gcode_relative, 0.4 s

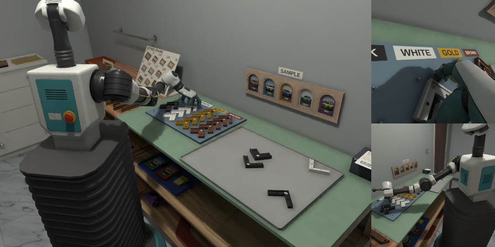R 657 -327 26, 0 -1 -100, 9 -100 1, 71, tips 15 4 124, 24 89 125, 7 89 125, -10 43 56, -22 42 51. Base. Camera -874 -637 754, 86 20 -47, 19 -98 -6

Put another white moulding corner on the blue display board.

G91 G1 X0.3 Y0.2 Z6.6 A0.0 B0.0 C0.0 S86.5
M100 (thumb) -0.1 -14.1 -0.2
M100 (index) 0.5 9.4 -0.1
M100 (middle) 0.2 9.4 0.1
M100 (ring) 0.2 -2.0 4.3
M100 (little) -0.4 -0.5 3.0
